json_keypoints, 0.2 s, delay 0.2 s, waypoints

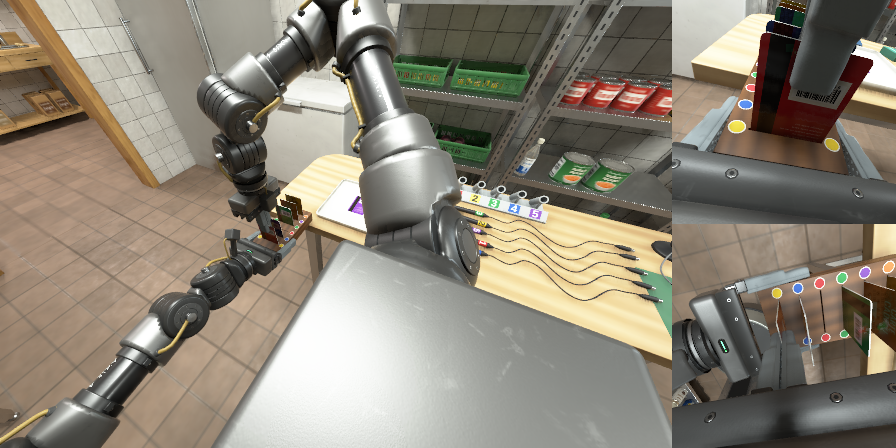R 420 -346 90, 0 0 -100, 1 -100 0, 0. L 422 -374 17, 1 -97 -25, -100 -1 0, 88. Camera 86 -73 500, 31 -63 -71, -90 -44 0
{"right": {"points": [420.5, -345.9, 210.4, 420.0, -336.2, 90.4, 420.2, -356.2, 90.4]}, "left": {"points": [420.4, -258.3, 47.2, 367.7, -374.9, 16.9, 475.6, -373.8, 17.0]}}

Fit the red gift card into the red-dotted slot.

{"right": {"points": [420.6, -347.8, 225.1, 420.5, -336.4, 105.2, 420.6, -356.4, 105.0]}, "left": {"points": [419.9, -258.7, 47.1, 372.4, -375.6, 17.1, 470.3, -374.4, 17.4]}}
